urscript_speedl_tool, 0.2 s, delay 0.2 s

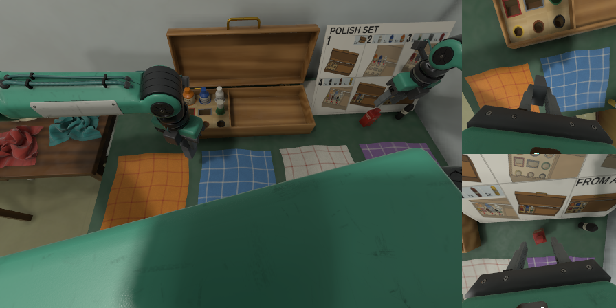R 522 504 466, -3 98 18, 99 0 17, 50. L -122 479 288, 3 100 7, 94 0 -33, 23. Base. Head -15 62. Camera 1409, 0 88 47, 100 0 0

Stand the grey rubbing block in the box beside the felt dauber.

speedl(in_tool([0.000, 0.000, 0.000, 0.00, 0.00, 0.00]), a=5) # right
rq_move(138) # right
speedl(in_tool([0.086, -0.033, -0.021, -0.07, 0.01, 0.66]), a=5) # left
rq_move(255) # left
set_base([0.000, 0.000, 0.00])
set_head([0.00, 0.00])
